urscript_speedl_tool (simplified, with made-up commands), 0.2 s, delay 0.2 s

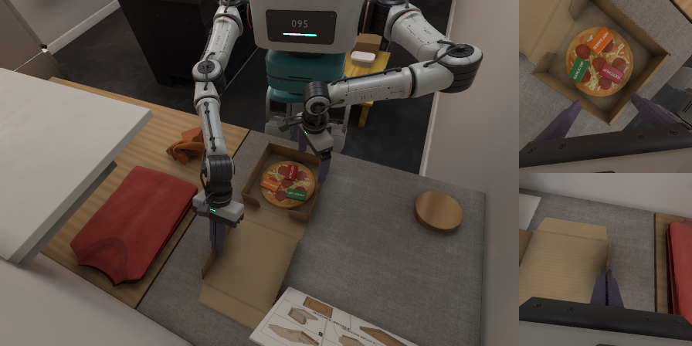R -206 749 284, -19 88 -42, -91 0 42, 2. L 85 703 529, 0 100 1, -35 -1 94, 120. Base. Camera 770, -9 81 58, 99 11 0

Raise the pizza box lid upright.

right: speedl(in_tool([0.035, 0.002, -0.148, 0.00, 0.25, 0.00]), a=5)
right: rq_move(255)
left: speedl(in_tool([0.000, 0.000, 0.000, 0.00, 0.00, 0.00]), a=5)
left: rq_move(15)
set_base([0.000, 0.000, 0.00])
